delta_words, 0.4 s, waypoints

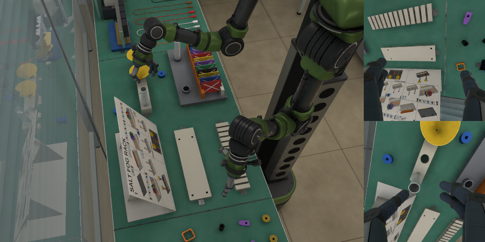R -162 1093 977, 0 100 0, 76 0 65, 54, tips 0 -36 145, 12 35 146, -12 35 147. L 144 1037 494, -16 96 23, -1 23 -97, 126, tips 0 75 145, 12 -74 147, -12 -74 147. Base. Camera 1299, 0 83 56, 100 0 0

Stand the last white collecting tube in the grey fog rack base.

R left 13 down 70 near 28 ccw 1 close 1t500500500i500500500m500500500 L right 0 tipaway 0 B500500500
